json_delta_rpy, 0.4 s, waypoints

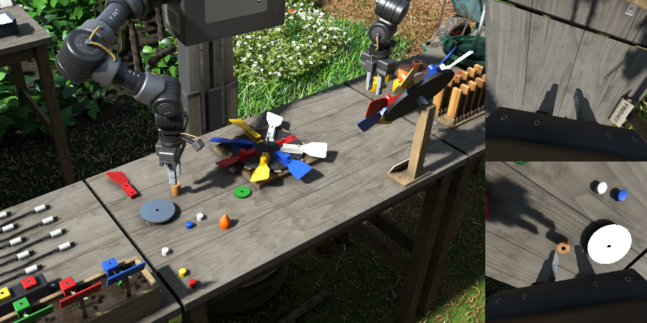R 380 -338 70, 0 0 -100, 78 -63 0, 33. L 350 400 146, 0 0 -100, 99 15 0, 32. Base. Camera 1664 -814 1119, -71 38 -59, 48 88 0

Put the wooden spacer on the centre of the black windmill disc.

{"right": {"position": {"x": 1.0, "y": -1.2, "z": -5.9}, "rotation": {"roll": -0.3, "pitch": 0.2, "yaw": 0.2}}, "left": {"position": {"x": 0.3, "y": 0.9, "z": -0.4}}}
